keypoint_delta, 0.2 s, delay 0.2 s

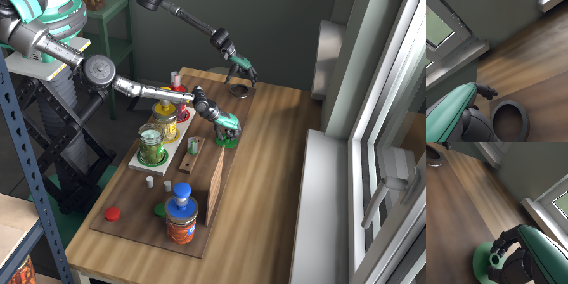R 113 932 1105, 5 100 1, 96 -6 27, 20, tips 15 30 124, 24 65 125, 6 65 125, -10 40 65, -22 39 59. L 180 905 1442, 0 100 0, -100 0 0, 96, tips 15 12 123, 24 -105 124, 6 -106 126, -10 -40 66, -22 -39 59. Base. Camera 963, 5 65 75, 100 -7 0

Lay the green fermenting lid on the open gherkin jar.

R499479500516498504484500494t502517494i499490497m500491497r500500496l501501496 L500500500t500500500i500500500m500500500r500500500l500500500 B500500500
